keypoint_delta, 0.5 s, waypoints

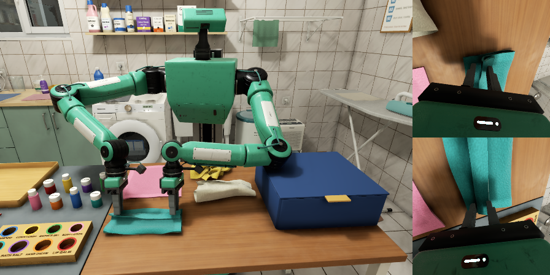R -308 557 682, 2 95 -30, 6 -30 -95, 24. L -114 561 684, 2 95 -30, -18 -29 -94, 24. Base. Camera 1391, 0 39 92, 100 0 0

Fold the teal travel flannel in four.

R502467488497498567495522563 L502468489497522565497498569 B500500500
